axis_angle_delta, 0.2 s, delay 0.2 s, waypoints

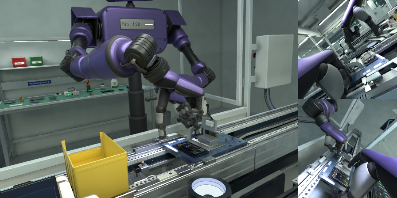R 879 -231 124, 0 3 -100, 0 100 3, 92, tips 26 1 218, 26 161 220, 11 76 130, -17 70 116, -38 68 104. L 778 -57 38, 48 3 -88, -87 -8 -48, 0, tips 37 -77 140, 30 -83 218, 11 -76 130, -17 -70 116, -39 -68 104. Camera 1510 -704 397, -86 47 -19, 49 87 -7

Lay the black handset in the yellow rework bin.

right position: 0.1 0.5 -0.8; rotation: 0.82 -0.50 0.27 0.9; gripper: 6.7; thumb: 0.0 1.8 0.0; index: 0.0 -1.8 0.0; middle: 0.0 0.0 0.0; ring: 0.0 0.0 -0.1; little: 0.0 -0.1 0.1
left position: 0.0 0.2 -1.2; rotation: 0.48 0.82 -0.31 1.4; thumb: 0.0 0.0 0.0; index: 0.1 0.6 -0.2; middle: 0.0 0.0 0.0; ring: 0.0 0.0 0.0; little: 0.1 0.0 0.0
